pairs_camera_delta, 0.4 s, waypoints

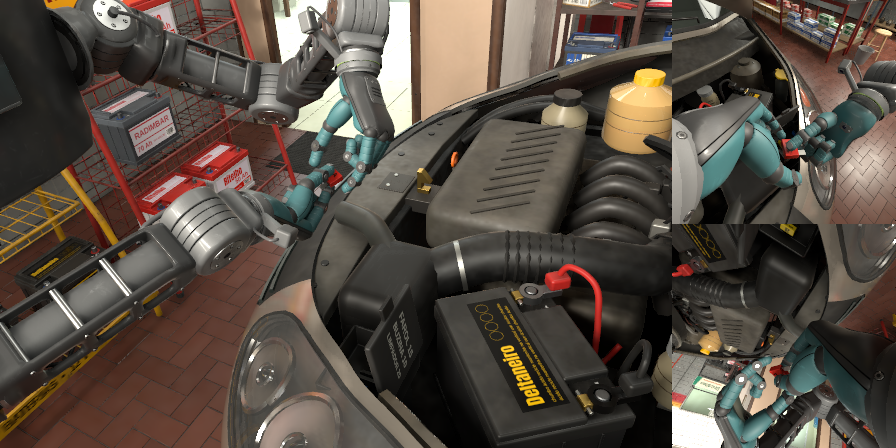R -11 -64 744, 53 -71 45, 12 59 80, 0, tips 15 37 124, 17 56 125, 6 45 63, -10 43 56. L -1 -71 747, -45 83 34, -64 -56 52, 39, tips 15 -6 125, 15 -77 125, 6 -44 74, -10 -40 66. Camera 1367, -10 -81 -58

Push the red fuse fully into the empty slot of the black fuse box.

R: position x=+0 y=+0 z=+0 grip=+1 thumb thumb_x=+1 thumb_y=+10 thumb_z=-3 index index_x=+1 index_y=-10 index_z=-4 middle middle_x=+0 middle_y=+0 middle_z=+0 ring ring_x=+0 ring_y=+0 ring_z=+0 | L: position x=+2 y=-2 z=+0 rotation rx=-15.3 ry=-14.1 rz=+11.2 grip=-14 thumb thumb_x=+0 thumb_y=-8 thumb_z=-1 index index_x=+0 index_y=+8 index_z=-1 middle middle_x=+0 middle_y=+0 middle_z=-1 ring ring_x=+0 ring_y=+0 ring_z=+1
